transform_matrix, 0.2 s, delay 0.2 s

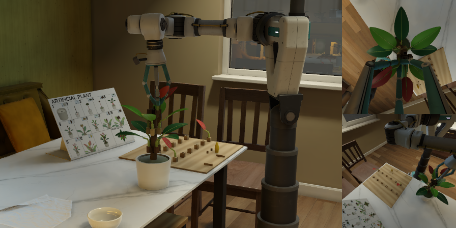R 471 -76 333, -6 -6 -100, -8 -99 6, 4, tips 0 -8 199, 8 5 199, -7 4 199. Base. Camera 656 1736 698, -13 -97 -22, -99 13 1
matrix: 0.995 -0.084 -0.062 0.471 -0.088 -0.994 -0.059 -0.076 -0.057 0.065 -0.996 0.333; gripper: 0.004; thumb: 0.000 -0.008 0.199; index: 0.008 0.005 0.199; middle: -0.007 0.004 0.199
base: 0.000 0.000 0.000

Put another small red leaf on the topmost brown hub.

matrix: 0.995 -0.084 -0.062 0.471 -0.088 -0.994 -0.059 -0.075 -0.057 0.064 -0.996 0.322; gripper: 0.000; thumb: 0.000 -0.004 0.198; index: 0.001 0.000 0.196; middle: -0.003 0.003 0.198
